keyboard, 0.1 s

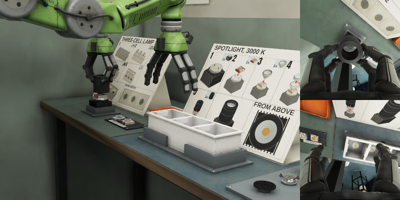R 61 185 1171, 1 100 5, 73 3 -68, 126, tips 18 -74 147, 18 74 147, -18 74 147, -18 -74 147. L -178 220 1483, 0 100 0, 91 0 -42, 49, tips 21 32 146, 18 -34 147, -18 -19 144, -18 18 144. Camera 346, 0 20 98, 100 -1 0

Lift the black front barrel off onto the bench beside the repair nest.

L> x15
